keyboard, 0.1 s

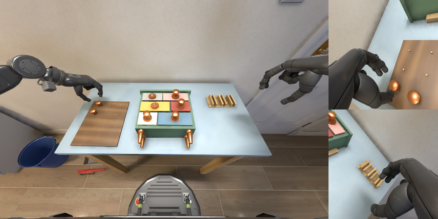R 344 239 248, 0 100 0, -33 0 94, 55, tips 15 12 125, 24 81 125, 6 82 125, -10 40 66, -22 39 59. L -343 389 373, 0 100 0, -72 0 -70, 38, tips 15 -20 124, 23 -74 126, 6 -74 125, -10 -41 66, -21 -39 59. Base. Head 0 46. Camera 469, 0 80 60, 100 0 0

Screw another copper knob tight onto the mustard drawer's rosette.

L> a1 f2
